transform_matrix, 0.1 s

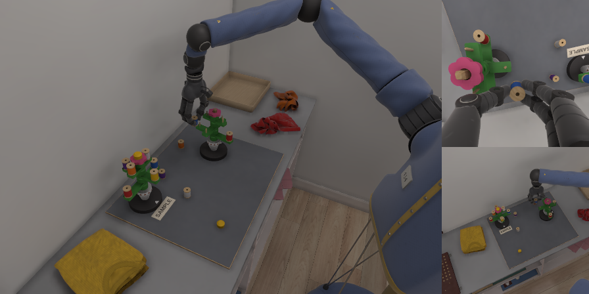R 853 -387 232, 0 2 -100, 52 85 1, 17, tips 0 -20 176, 15 20 178, -15 19 178. Base. Camera 594 651 987, 10 -75 -65, -98 -17 4
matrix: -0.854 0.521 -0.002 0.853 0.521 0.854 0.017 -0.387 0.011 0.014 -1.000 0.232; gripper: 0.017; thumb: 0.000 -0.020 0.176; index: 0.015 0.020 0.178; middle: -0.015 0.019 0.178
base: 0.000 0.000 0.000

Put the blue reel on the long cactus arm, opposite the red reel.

matrix: -0.820 0.572 0.008 0.861 0.572 0.820 0.013 -0.436 0.001 0.016 -1.000 0.228; gripper: 0.002; thumb: 0.000 -0.009 0.173; index: 0.015 0.011 0.175; middle: -0.015 0.011 0.175
